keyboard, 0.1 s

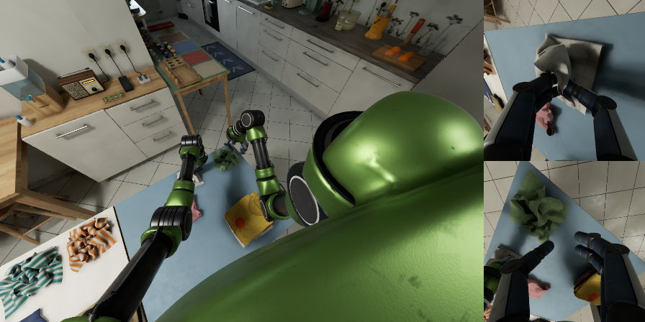R -26 672 484, 0 100 0, 97 0 -22, 31, tips 0 -25 146, 12 24 147, -12 23 147. L -275 786 408, -48 83 -28, 72 56 42, 0, tips 0 6 143, 12 -7 145, -12 -7 145. Base. Camera 1649, 0 85 53, 100 0 0

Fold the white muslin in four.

L> a5 r10 s3 i1 l1
